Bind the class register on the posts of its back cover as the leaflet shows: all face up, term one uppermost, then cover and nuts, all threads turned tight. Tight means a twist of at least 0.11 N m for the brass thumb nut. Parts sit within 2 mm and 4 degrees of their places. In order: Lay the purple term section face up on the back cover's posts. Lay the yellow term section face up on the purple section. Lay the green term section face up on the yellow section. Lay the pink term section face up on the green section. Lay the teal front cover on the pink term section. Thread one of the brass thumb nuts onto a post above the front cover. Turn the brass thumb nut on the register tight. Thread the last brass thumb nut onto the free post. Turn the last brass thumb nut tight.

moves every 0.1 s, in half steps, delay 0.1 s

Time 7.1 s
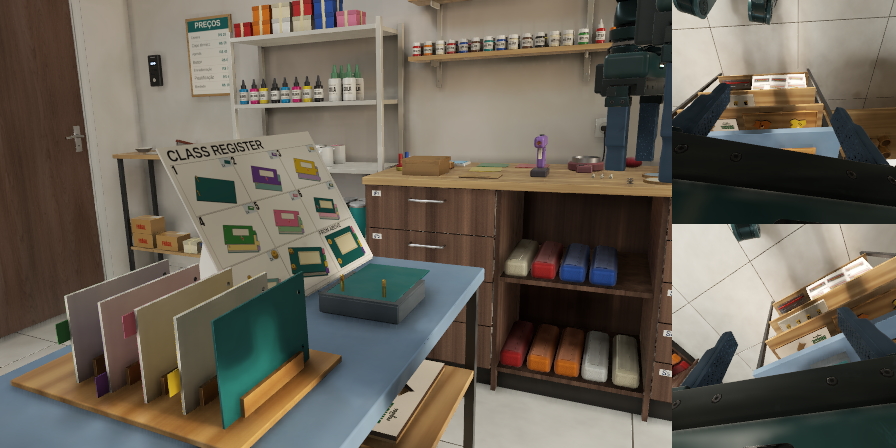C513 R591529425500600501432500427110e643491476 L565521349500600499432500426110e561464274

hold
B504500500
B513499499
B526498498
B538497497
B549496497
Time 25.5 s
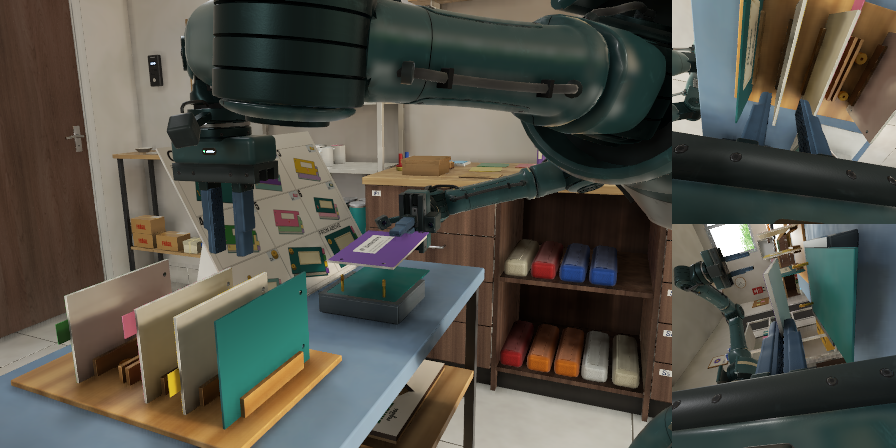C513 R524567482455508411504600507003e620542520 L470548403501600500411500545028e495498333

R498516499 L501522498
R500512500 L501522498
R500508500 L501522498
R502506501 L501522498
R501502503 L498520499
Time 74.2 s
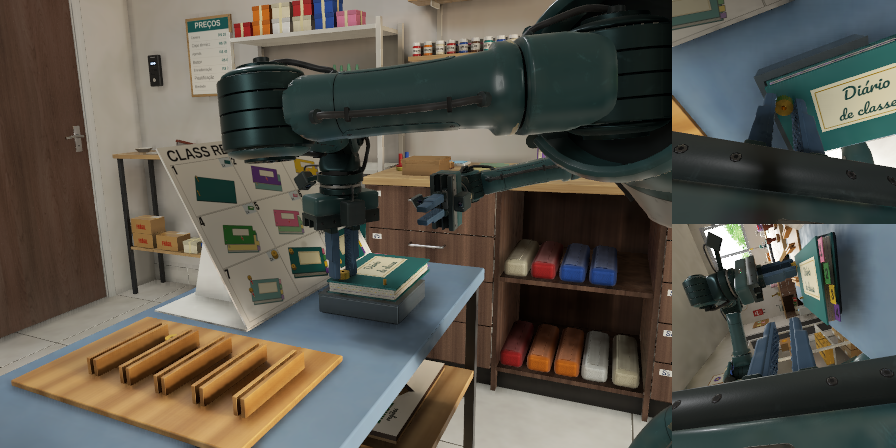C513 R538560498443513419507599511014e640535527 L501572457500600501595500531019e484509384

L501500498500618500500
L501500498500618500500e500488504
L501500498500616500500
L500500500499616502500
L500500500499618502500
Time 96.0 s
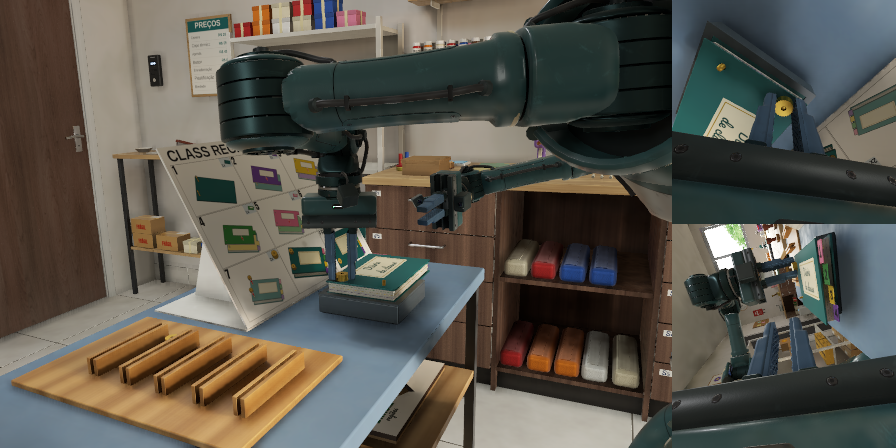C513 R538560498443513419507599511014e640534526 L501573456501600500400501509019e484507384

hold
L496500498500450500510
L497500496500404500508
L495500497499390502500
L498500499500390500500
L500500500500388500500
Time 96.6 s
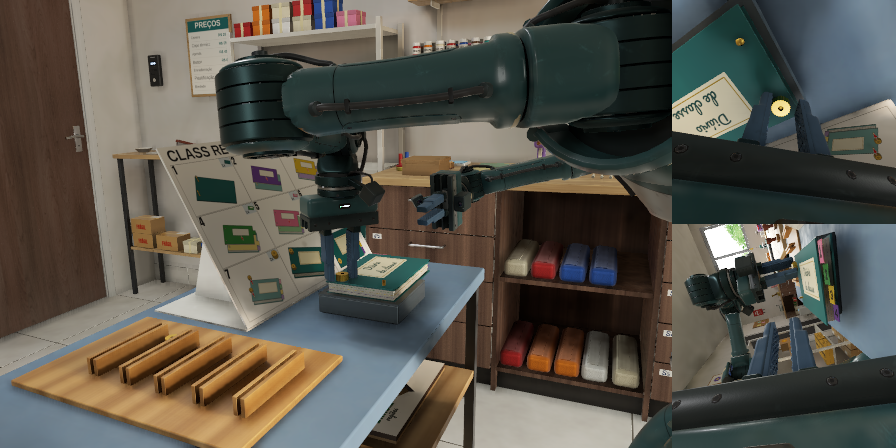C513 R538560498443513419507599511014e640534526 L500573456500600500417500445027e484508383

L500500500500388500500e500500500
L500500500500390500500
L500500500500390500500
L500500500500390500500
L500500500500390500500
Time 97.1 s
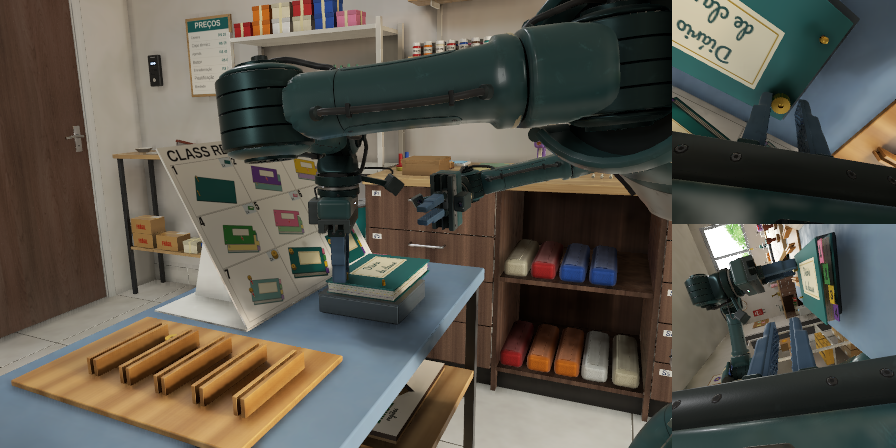C513 R538560498443513419507599511014e640534526 L500573456500600500507500400027e484509383

L500500500500388500500e500502500
L500500500500388500500
L500500500500390500500
L500500500500390500500
L500500500500390500500e500500500
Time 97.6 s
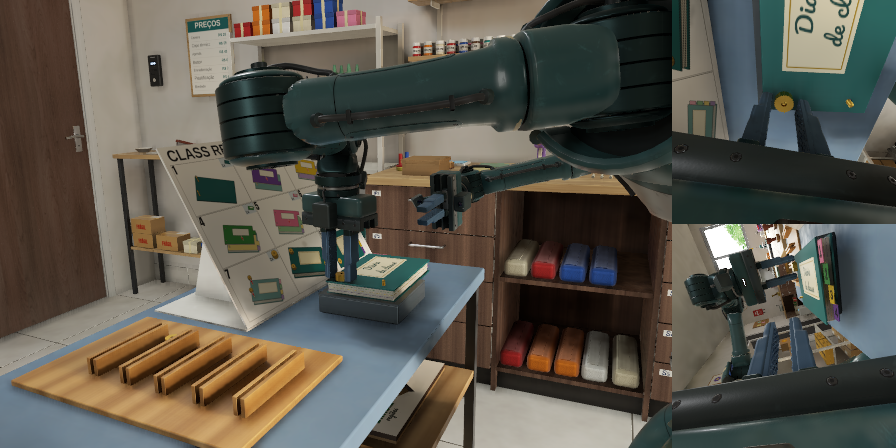C513 R538560498443513419507599511014e640534526 L500573456500600500590499457027e484511383

L500500500500390500500
L500500500500388500500
L500500500500388500500
L500500500500390500500
L500500500500390500500
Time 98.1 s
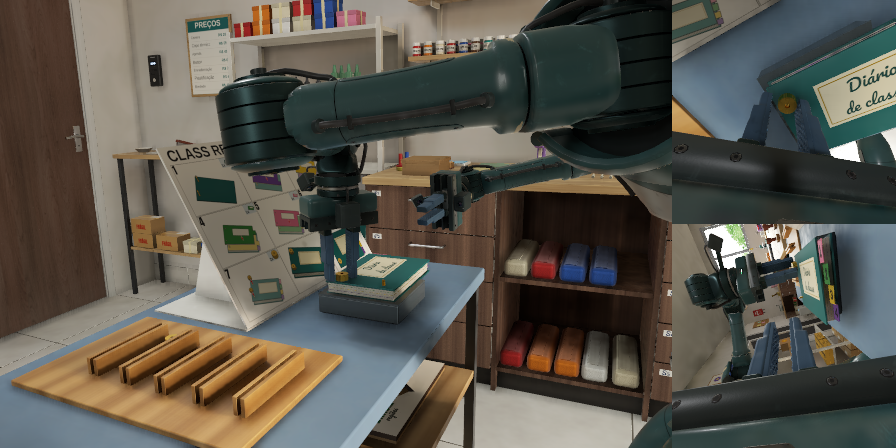C513 R538560498443513419507599511014e640534526 L500572456501600500581499558027e484512382

L500500500500390500500e500500500
L500500500500396500500
L500500500500436500500
L500500500500478500500
hold
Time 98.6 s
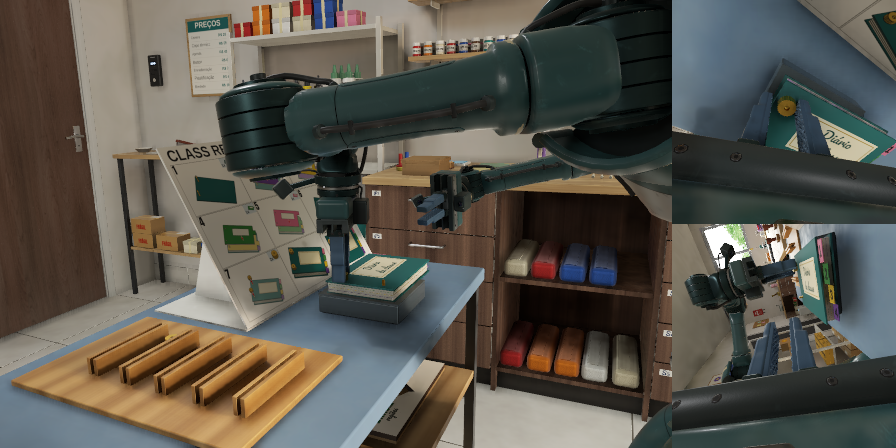C513 R538560498443513419507599511014e640534526 L500572456501600501514499599027e484513382

hold
L500502500500550500482
L500500500500600500500
L501500498499616502500
L499500493499618502500
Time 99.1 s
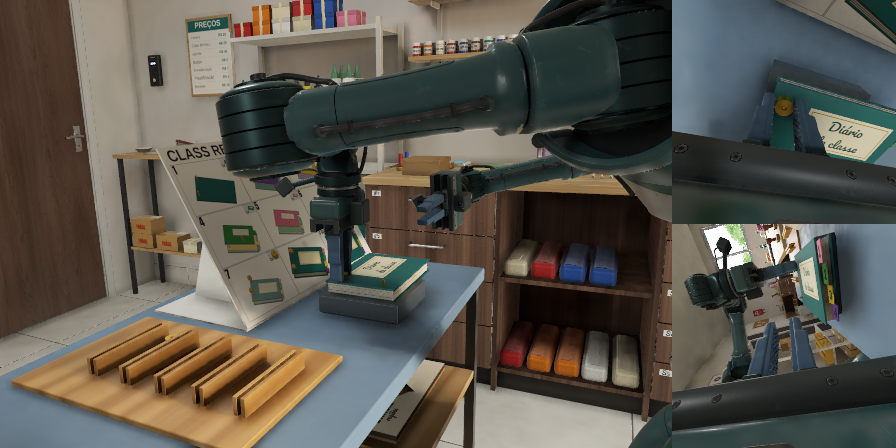C513 R538560498443513419507599511014e640534526 L501572456501600501558499582019e484512383

L499500493498618499500
L499500493497612501500
L499500493499584502500e498486499
L497500492497554501500
L497500492497542501500
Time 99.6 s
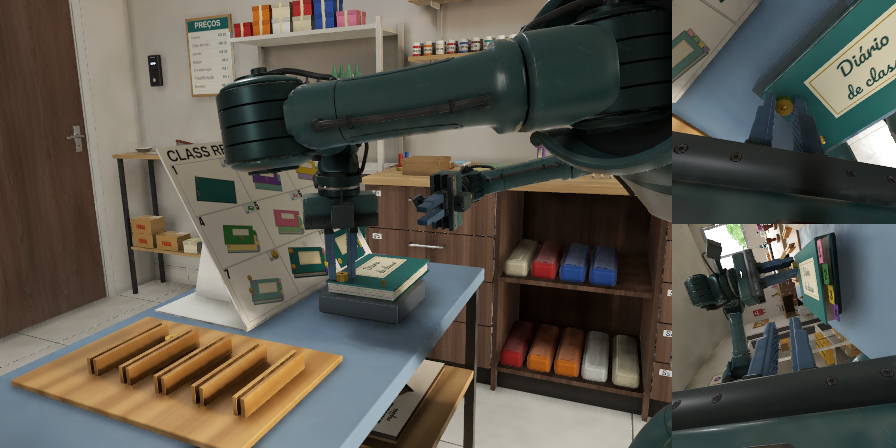C513 R538560498443513419507599511014e640534526 L501573457501600502600499501019e484510383

L497500492497540501500
L497500492497538501500
L497500492497544501500
L497500492497572501500
L497500492497600501500
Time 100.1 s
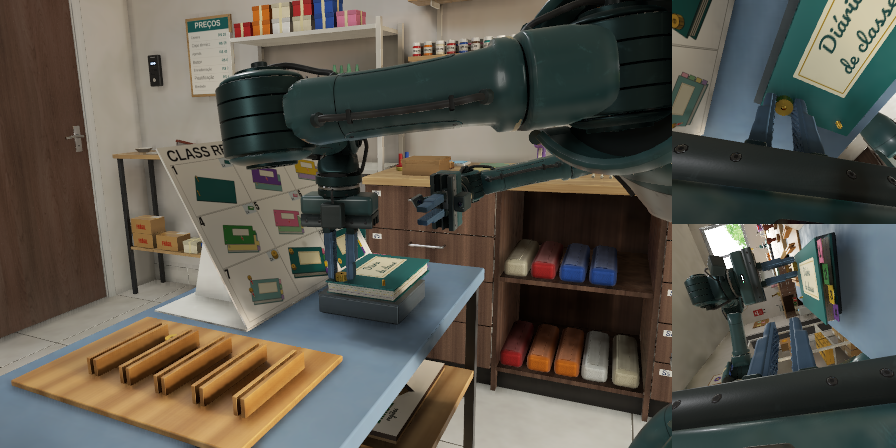C513 R538560498443513419507599511014e640534526 L501573457501600501591500459019e484510383

L497500492499614502500
L496500494499618502500
L495500493499618502500
L495500493498616504500
L496500494498616504500
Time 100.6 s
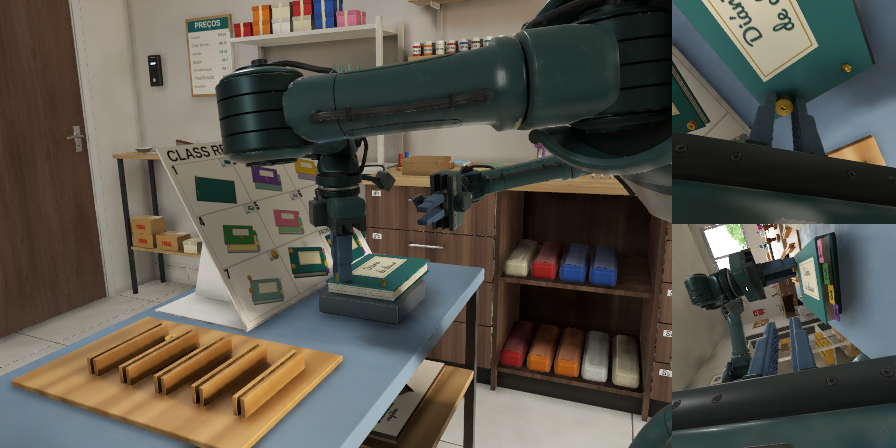C513 R538560498443513419507599511014e640534526 L501573456501600501507501400019e484509383

L496500494499618502500e499486502
L496500494499618502500
L496500494499610502500
L496500495497568501500
L496500495497524501500
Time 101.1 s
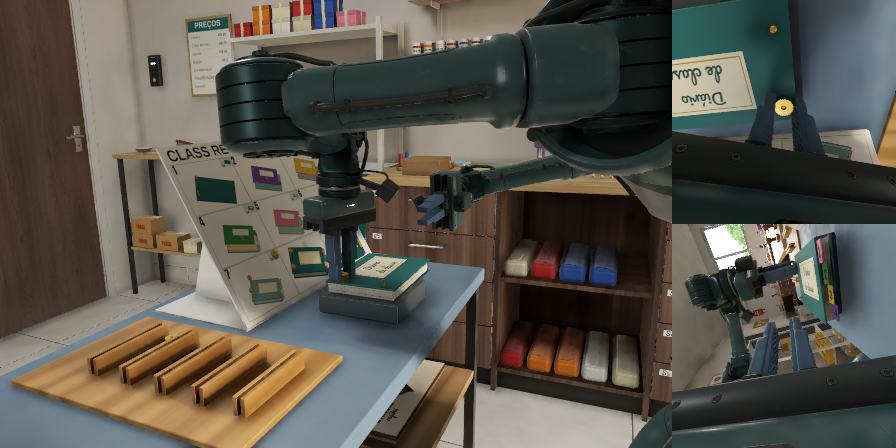C513 R538560498443513419507599511014e640534526 L501573456501600501417501444019e484507383

hold
hold
L500500500500500500500
hold
hold
hold
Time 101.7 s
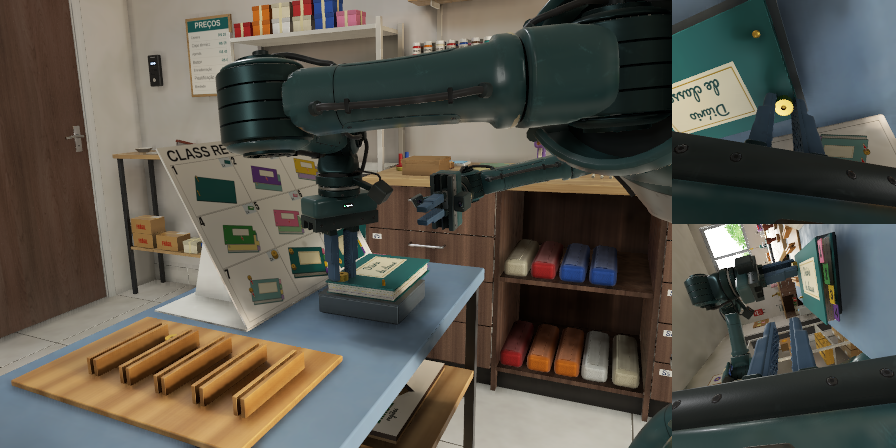C513 R538560498443513419507599511014e640534526 L501573456501600500415501448019e484507384

L497500496499456502510
L496500495499412502508
L497500496500400500500
L501500498500400500500
L500500500500398500500
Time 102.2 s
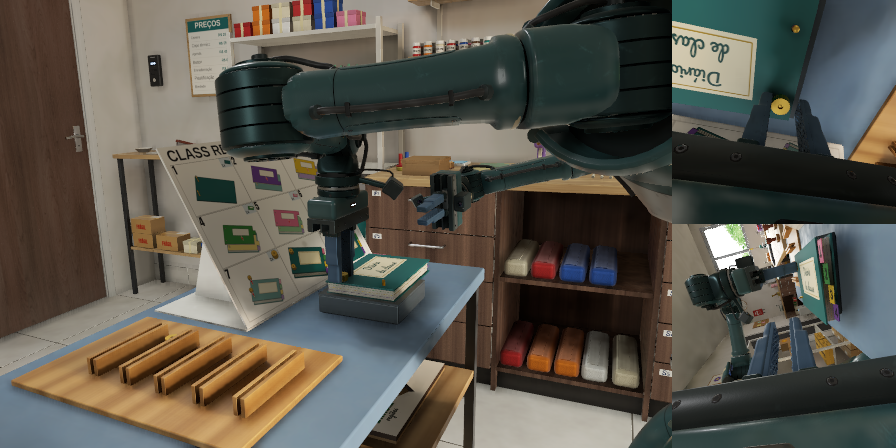C513 R538560498443513419507599511014e640534526 L501573455500600500469500405027e484509383

L497500501500398500500e500500500
L498500499500400500500
L502500501500400500500
L502500501500398500500
L500500500500398500500
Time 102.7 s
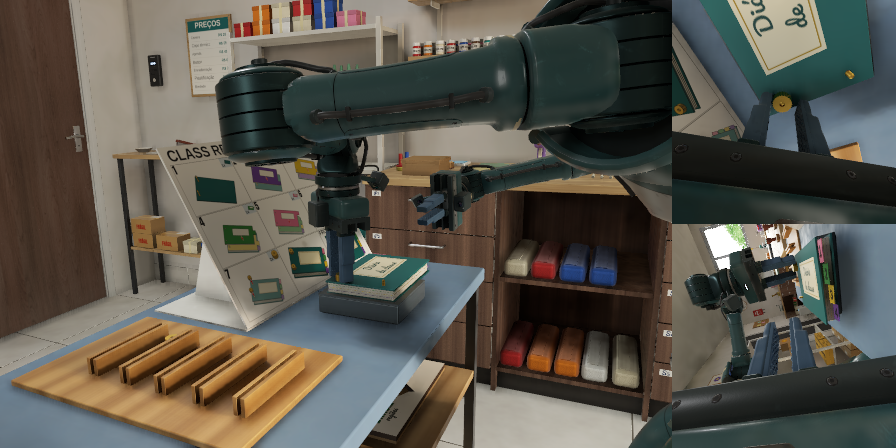C513 R538560498443513419507599511014e640534526 L500573456500600500561500421027e484510383

L500500500500400500500e499498497
L500500500500400500500
L500498500500400500500
L500500500500406500500
L500500500500442500500
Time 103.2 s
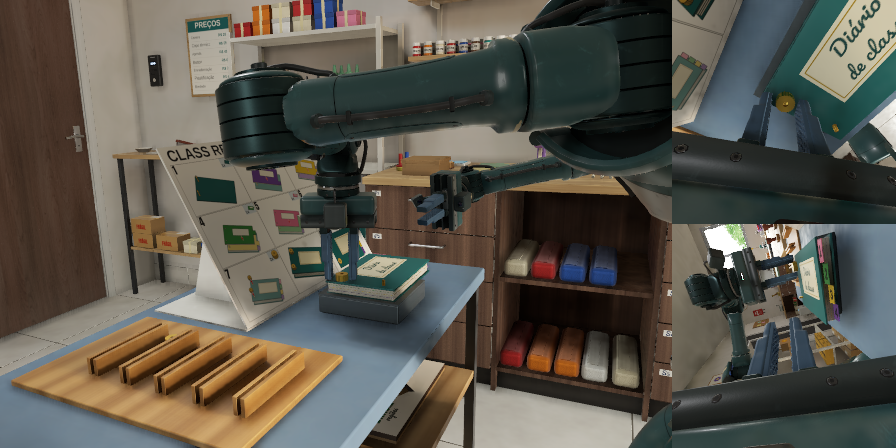C513 R538560498443513419507599511014e640534526 L500573456501600500600499503027e484510383

L500500500500480500500
hold
hold
L500500500500544500482
L500500500500586500500
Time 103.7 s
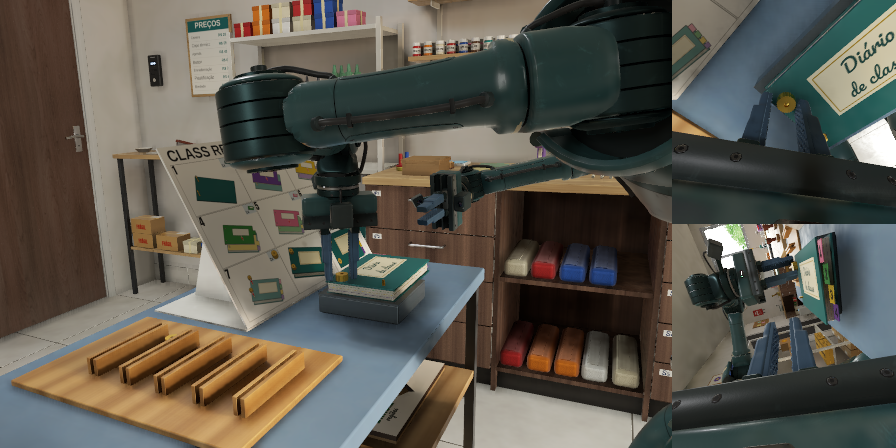C513 R538560498443513419507599511014e640534526 L500573456501600500600499498022e484511383

L500500500500600500500
L498500499500600500500
L500500500500600500500
L501500498500602500500e499488502
L501500498500602500500
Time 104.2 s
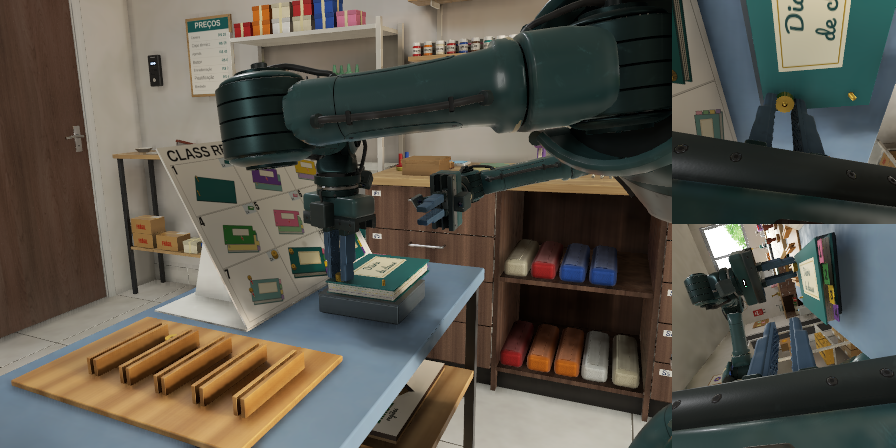C513 R538560498443513419507599511014e640534526 L500573456500600500557500418018e484509383

L500500500500464500500
hold
hold
hold
hold
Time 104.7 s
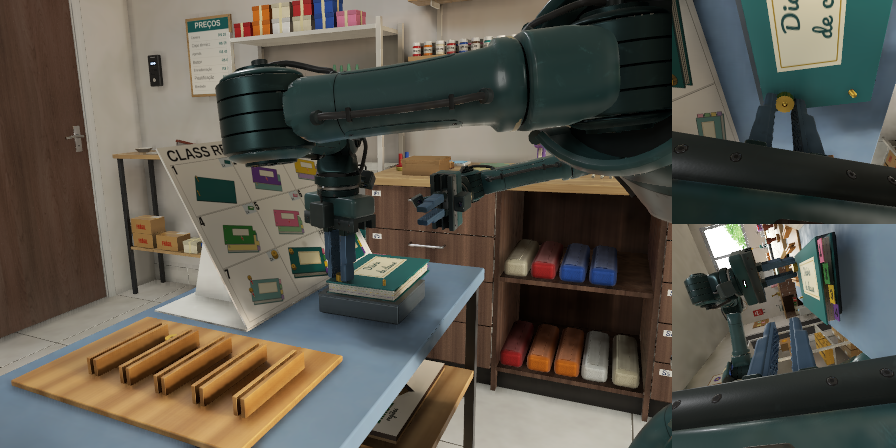C513 R538560498443513419507599511014e640534526 L500573456501600500569500427018e484509383

L500500500500536500500
L500500500500566500500
L501500498500548500500
L501500498500518500500
hold
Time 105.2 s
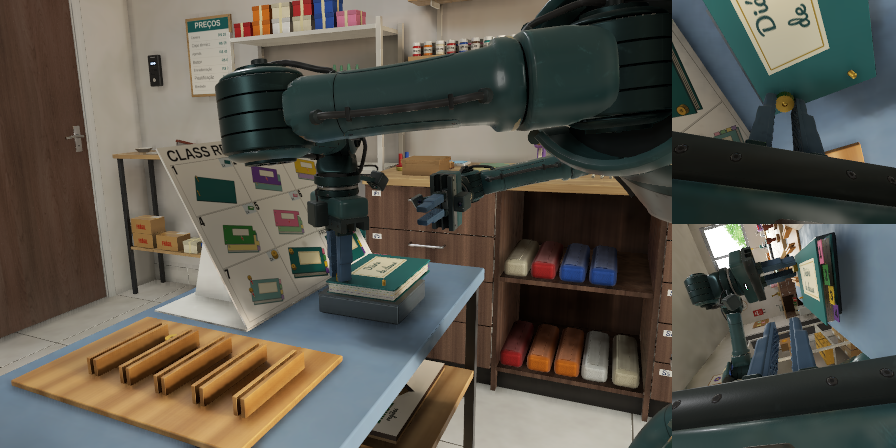C513 R538560498443513419507599511014e640534526 L500573456500600500543500409018e484509383

hold
L501500498498500499519
hold
L500500500500500500500
hold
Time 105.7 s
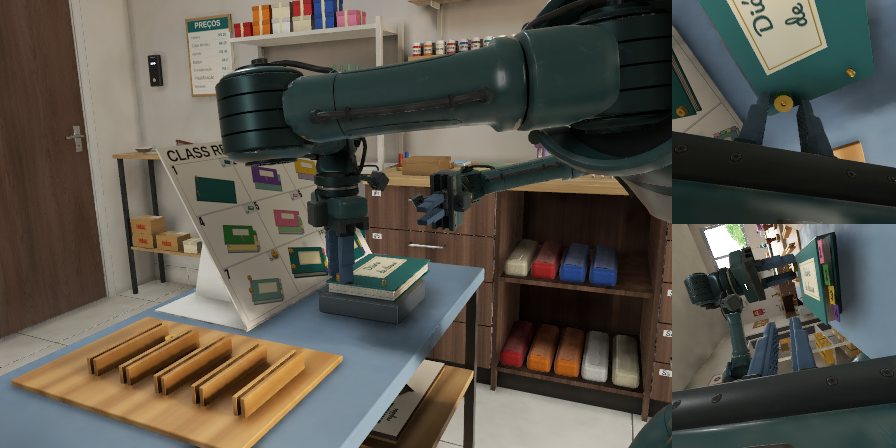C513 R538560498443513419507599511014e640534526 L500573456501600500542499409037e484509383

L498494499
L494462495500490500500
L487436486500476500500
L465458464500440500500
L442496441500406500500
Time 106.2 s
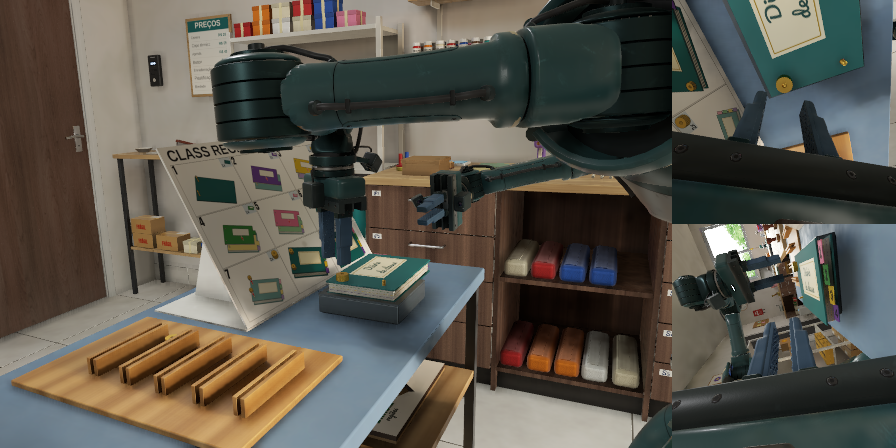C513 R539560498443513419507599511014e640534526 L496564452500600500562500422037e483506378

L434514432500392500500
L434514432500390500500
L431514433500390500500
L423516436500388500500
L407516445500388500500
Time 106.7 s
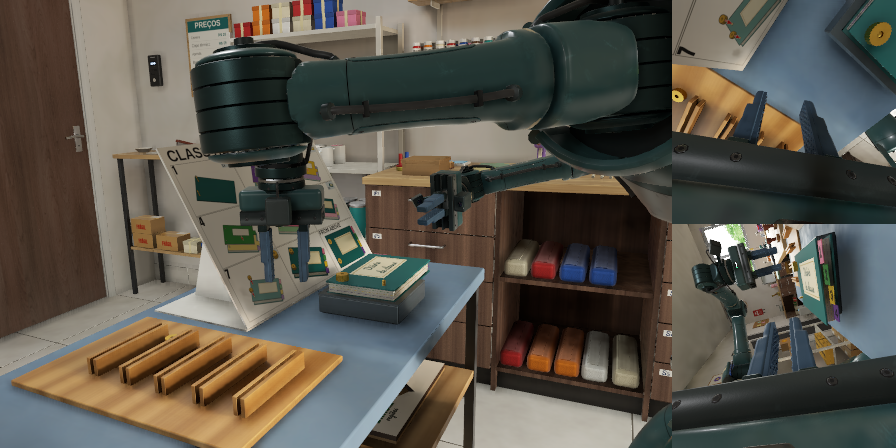C513 R538560498443513419507599511014e640534526 L477568434501600501599499515037e485507359

L390514457499392502500e503500486
L376512470497400501500e498498513
L374514483499412502500e492504537
L402530490499436502500e493510539
L437540495499460502500
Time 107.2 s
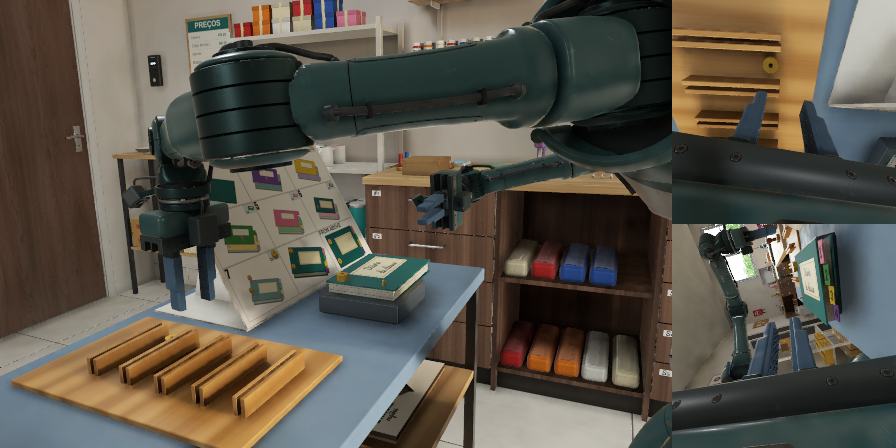C513 R538560498443513419507599511014e640534526 L446573426501600500552500586037e484509362

L471526499499482502500
hold
L499500502
hold
L500502500
L502516501
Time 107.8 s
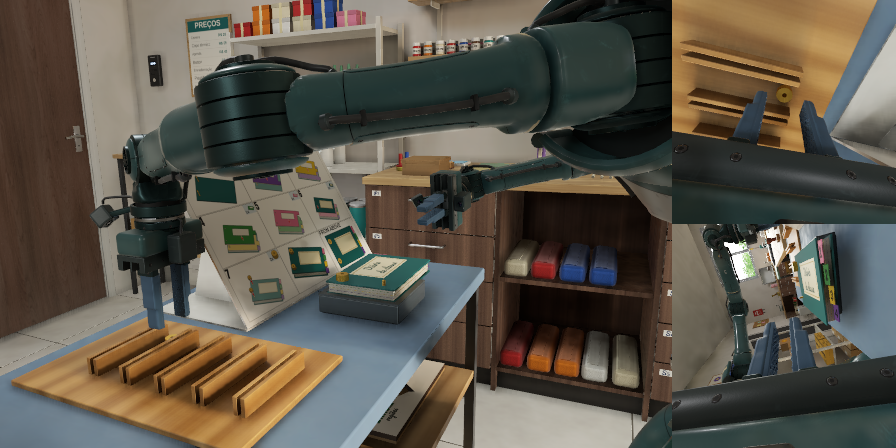C513 R538560498443513419507599511014e640534526 L442576426500600500544500590037e484510365

L504532500500502500500
L504536502
L502530501
L500516500
hold
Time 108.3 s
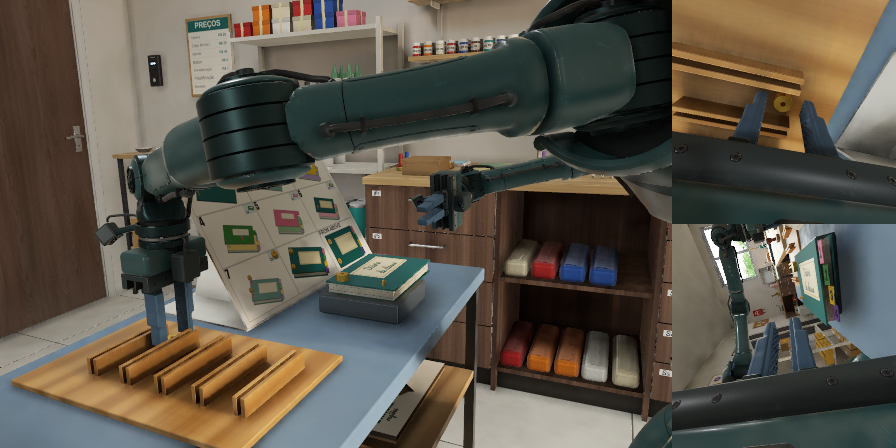C513 R538560498443513419507599511014e640534526 L443583426500600500545500589037e484513366

hold
L500500500500500500475
hold
hold
hold
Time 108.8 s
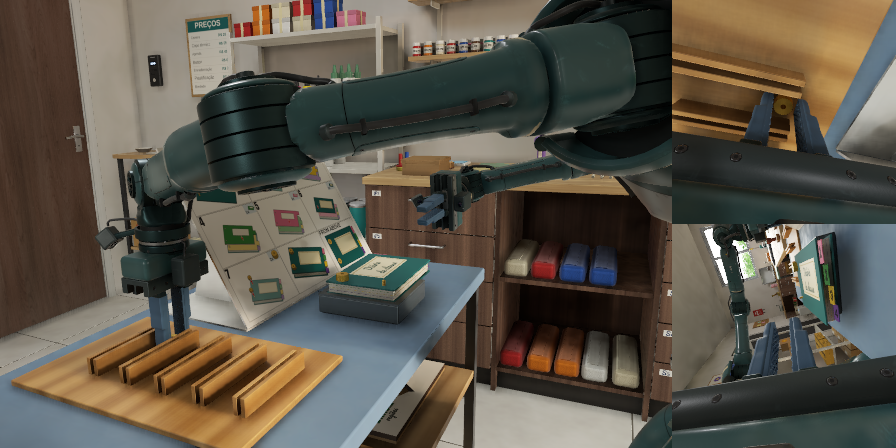C513 R538560498443513419507599511014e640534526 L443584426500600500545500589020e484513366

hold
hold
L500500500500500500492
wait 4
L505462503500498500500
L517428506500492500500
L556434518500472500500
L596458531500452500500
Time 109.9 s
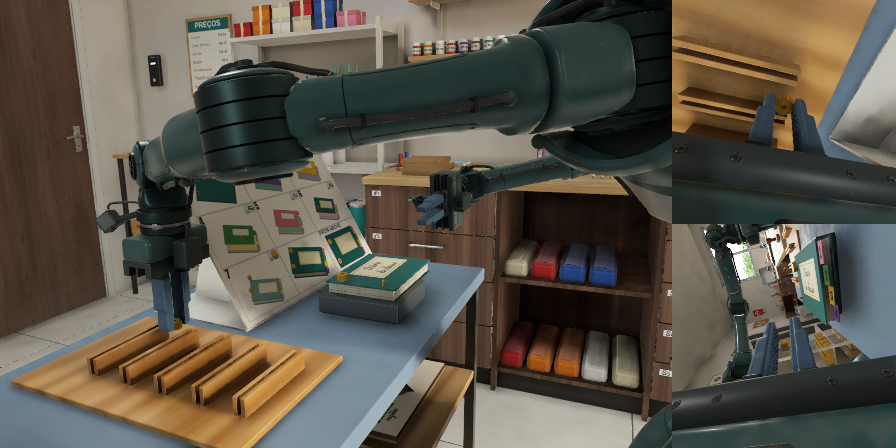C513 R538560498443513419507599511014e640534526 L446574427500600500540500592019e484509362

L618470538500444500500
L624476539501440498500
L626480540501438498500e497492514
L627482542501438498500
L627482542501438498500
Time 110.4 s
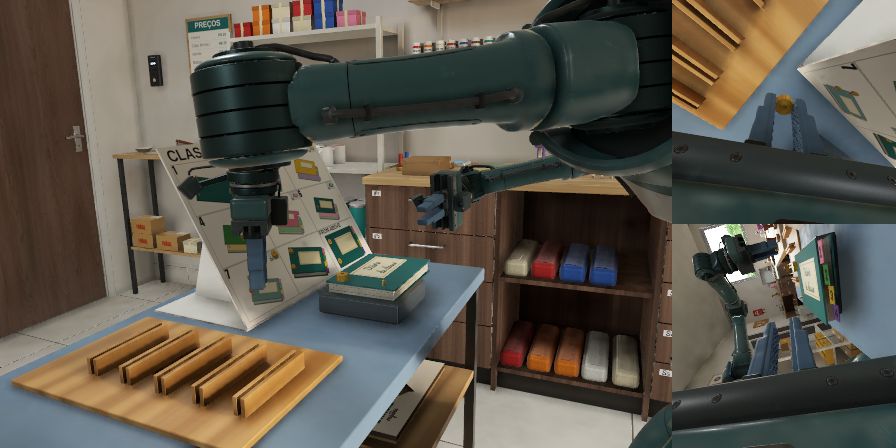C513 R538560498443513419507599511014e640534526 L478566437499600500486500599019e484507363

L627480542501438498500
L627480541501440498500
L621484540501442498500e499498572
L595500530499454497500e502504562
L562516519499468497500e503510542
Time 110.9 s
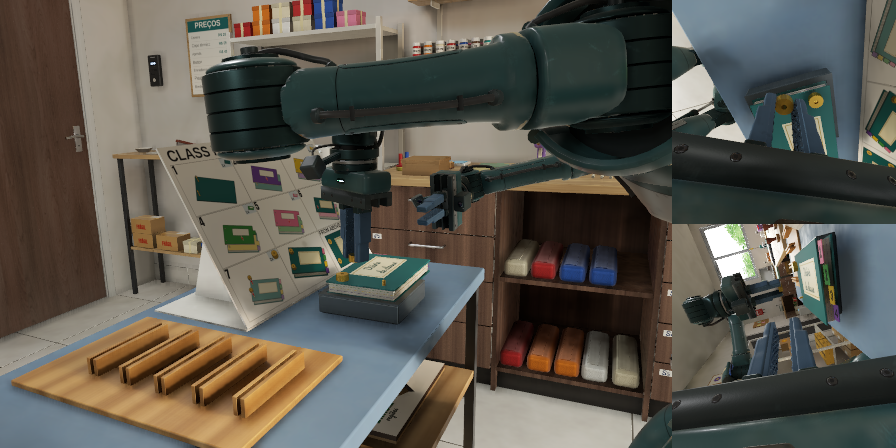C513 R538560498443513419507599511014e640534526 L512562448499600500436499577019e483508380

L529516508501484498500
hold
L502500501
hold
hold
